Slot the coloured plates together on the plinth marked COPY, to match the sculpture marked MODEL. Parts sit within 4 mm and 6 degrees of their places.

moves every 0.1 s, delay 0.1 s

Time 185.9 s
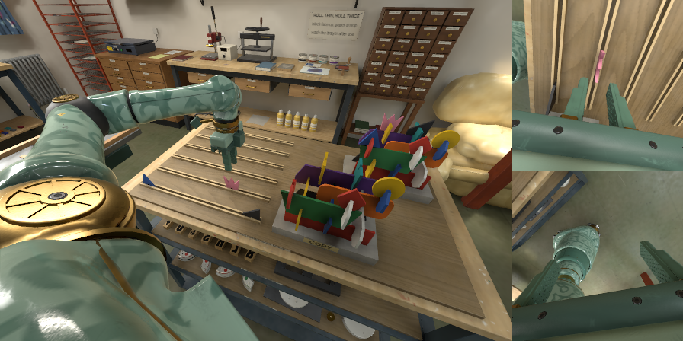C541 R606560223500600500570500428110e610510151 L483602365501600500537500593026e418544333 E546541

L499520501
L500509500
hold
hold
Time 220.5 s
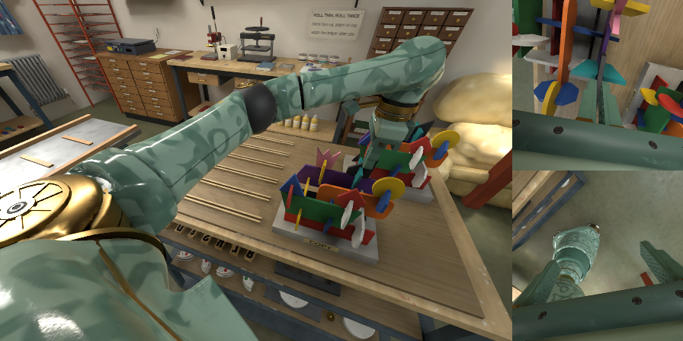C541 R606560223500600500570500428110e610510151 L571576339498600501536500593005e501539335 E546541

L500500499501500502500
L499500500501500500500
hold
hold
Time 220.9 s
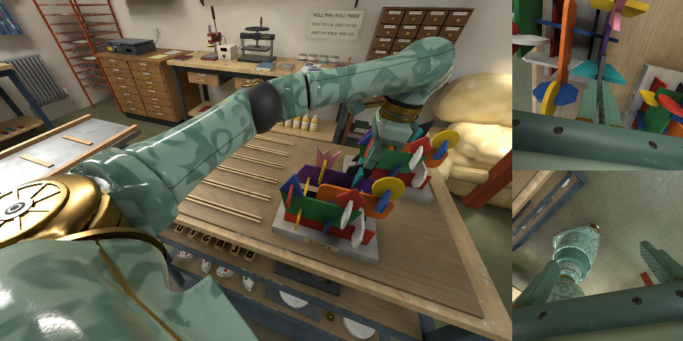C541 R606560223500600500570500428110e610510151 L571576339496600503536499593005e504537333 E546541

L500500499500500500521
hold
hold
hold
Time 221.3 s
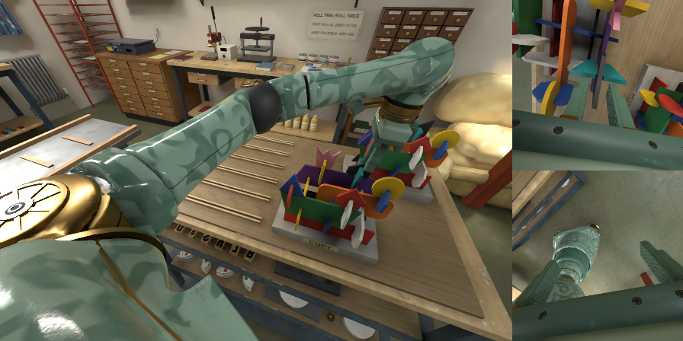C541 R606560223500600500570500428110e610510151 L571576339496600503536499593026e503537333 E546541

hold
hold
L499492500
L499483500
L499473500
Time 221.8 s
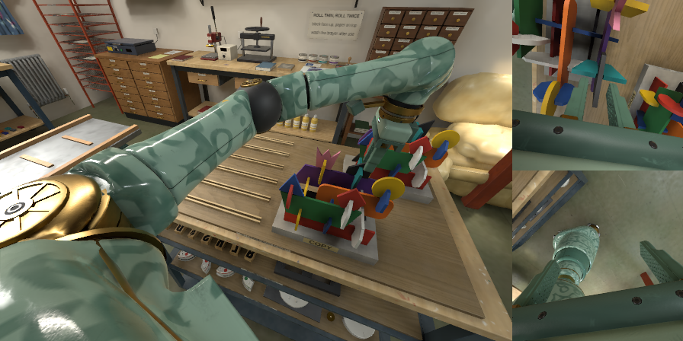C541 R606560223500600500570500428110e610510151 L571574339496600503536499593026e503535333 E546541

L498467501
L490471504
L479480508
L466490514
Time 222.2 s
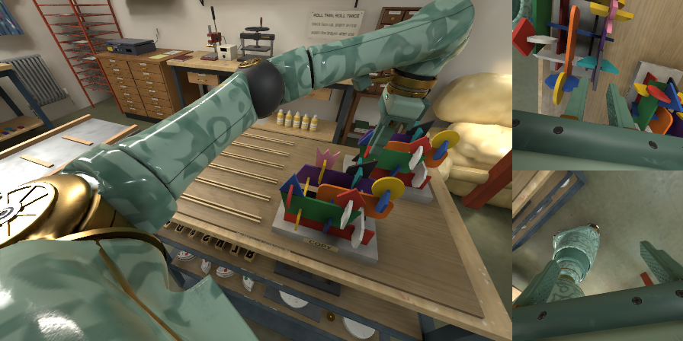C541 R606560223500600500570500428110e610510151 L568562340496600503536499593026e500527335 E546541

L456496518500500500519e459503521
L449499520e451502520
L445499521500500501522e445496516
L444498521
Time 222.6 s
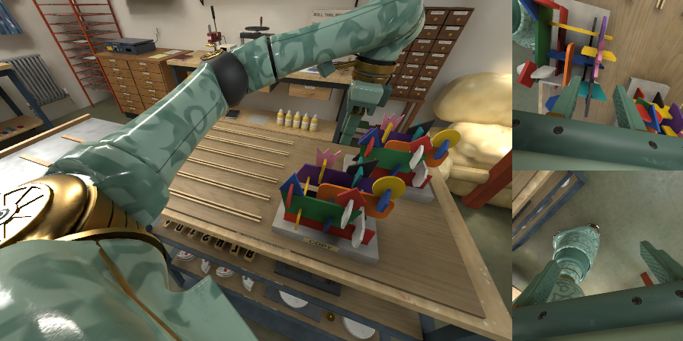C541 R606560223500600500570500428110e610510151 L549561348496600503536498593059e479527342 E546541

L443501522499500500522
L444501522
L446500521500500501514
L452499518
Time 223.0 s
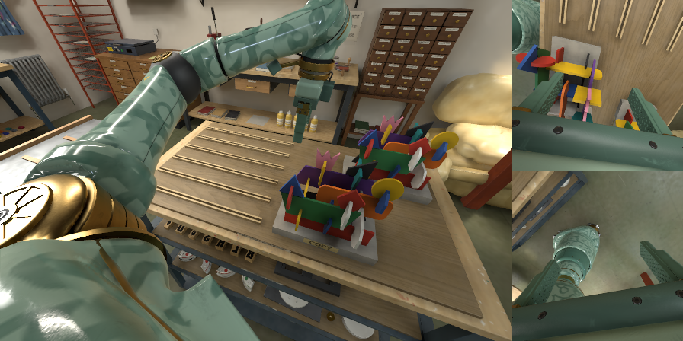C541 R606561223500600500570500428110e610511151 L525562357497600502536499593102e457530345 E546541

L460499515500500501506
L471499512
L481500508
L491500503
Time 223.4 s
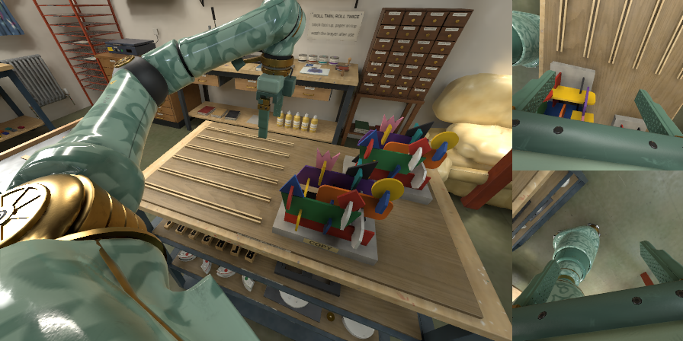C541 R606561224500600500570500428110e610511151 L511562363496600503536499593110e448530345 E546541

hold
hold
hold
hold
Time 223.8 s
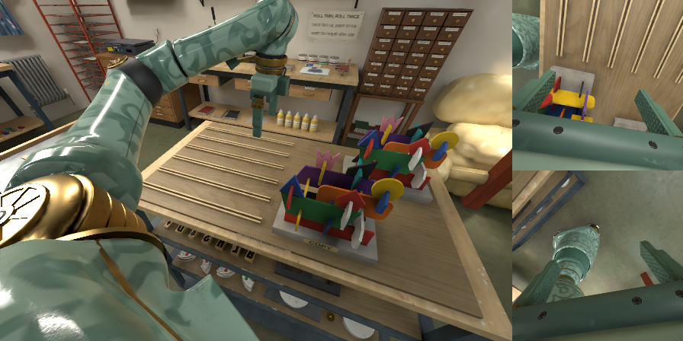C541 R606561224500600500570500428110e610511151 L509562364496600502536499593110e446531344 E546541

hold
hold
hold
hold
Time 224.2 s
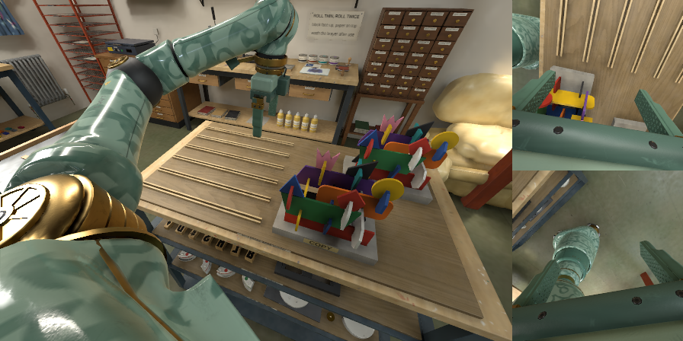C541 R606561224500600500570500428110e610511151 L509562364496600502536499593110e446531344 E546541

hold
hold
hold
hold
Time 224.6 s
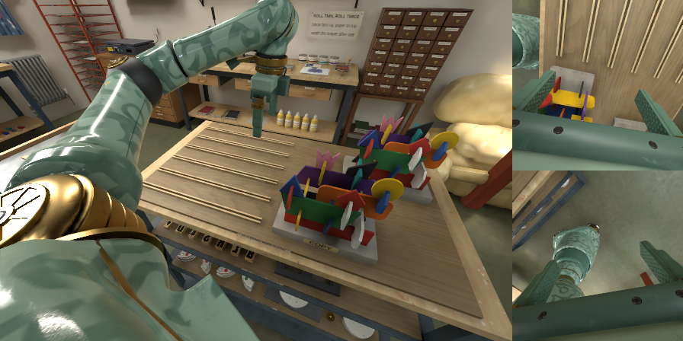C541 R606561224500600500570500428110e610511151 L509562364496600502536499593110e446531344 E546541

done
